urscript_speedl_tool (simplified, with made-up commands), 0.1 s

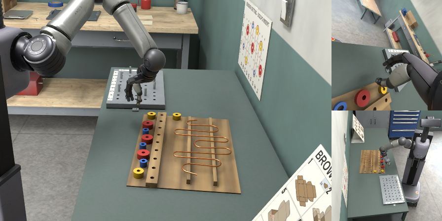R -86 599 1327, 0 100 1, -59 -1 81, 37, tips 13 15 104, 20 64 105, 5 64 105, -8 34 55. Base. Camera 689, 2 43 90, 100 -4 0

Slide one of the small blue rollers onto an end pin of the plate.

speedl(in_tool([0.093, -0.223, 0.000, 0.00, 0.00, 0.00]), a=5)
rq_move(139)
set_thumb([0.000, 0.000, 0.000])
set_index([0.000, 0.000, 0.000])
set_middle([0.000, 0.000, 0.000])
set_ring([0.000, 0.000, 0.000])
set_base([0.000, 0.000, 0.00])
